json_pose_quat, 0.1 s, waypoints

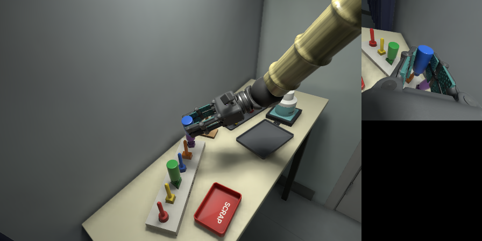R 875 -198 978, 68 65 -34, 73 -65 21, 33. Camera 551 170 1397, 55 -55 -63, -77 -63 -13
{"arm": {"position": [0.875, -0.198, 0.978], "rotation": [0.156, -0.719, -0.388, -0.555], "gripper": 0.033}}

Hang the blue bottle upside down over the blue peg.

{"arm": {"position": [0.878, -0.170, 0.988], "rotation": [0.173, -0.732, -0.315, -0.578], "gripper": 0.029}}
